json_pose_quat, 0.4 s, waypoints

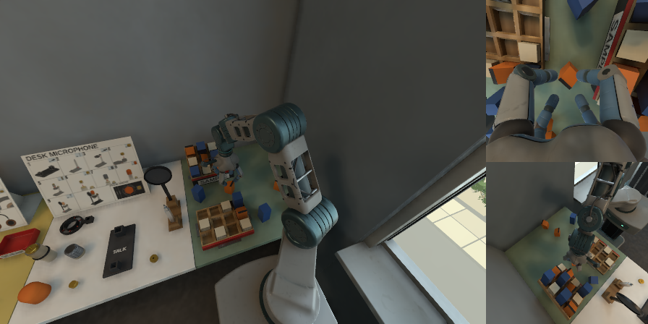R 558 63 121, 0 0 -100, 82 -57 0, 53, tips 0 -36 157, 36 0 157, 0 36 157, -36 0 157. Base. Camera 18 140 781, 67 -19 -72, -27 -96 0
{"arm": {"position": [0.558, 0.063, 0.121], "rotation": [0.001, -0.885, -0.466, 0.001], "gripper": 0.053, "thumb": [0.000, -0.036, 0.157], "index": [0.036, 0.000, 0.157], "middle": [0.000, 0.036, 0.157], "ring": [-0.036, 0.000, 0.157]}, "base": [0.000, 0.000, 0.000]}

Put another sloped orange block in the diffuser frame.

{"arm": {"position": [0.565, 0.057, 0.091], "rotation": [-0.001, -0.890, -0.455, -0.002]}}
